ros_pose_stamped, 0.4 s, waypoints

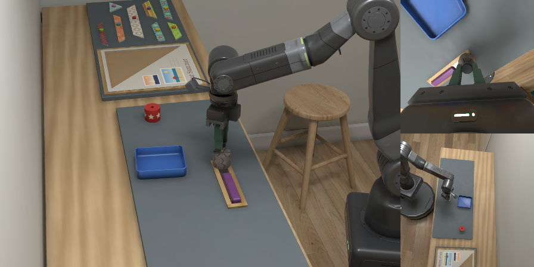R 526 -25 94, 0 -1 -100, -24 -97 1, 25. Camera 406 1425 1047, 10 -84 -54, -99 -13 1
pose: {position: {x: 0.5257, y: -0.0254, z: 0.0938}, orientation: {x: 0.993, y: -0.119, z: 0.000, w: 0.005}}
gripper: {position: 0.0248}

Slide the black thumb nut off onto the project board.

pose: {position: {x: 0.5643, y: -0.0721, z: 0.0642}, orientation: {x: 0.987, y: -0.159, z: 0.000, w: 0.003}}
gripper: {position: 0.0000}
